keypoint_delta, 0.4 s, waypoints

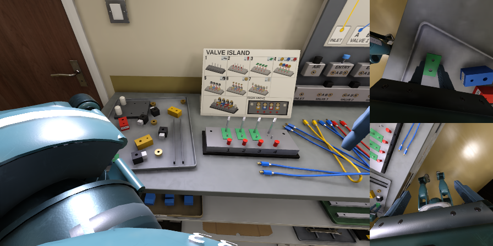R 264 150 101, 0 100 0, 70 0 -72, 110. L -263 440 341, 0 100 0, -27 0 96, 33. Base. Head 46 40. Camera 1356, 0 64 77, 100 0 0

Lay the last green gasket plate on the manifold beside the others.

R500500501 L505464501508500469492500532 E499500
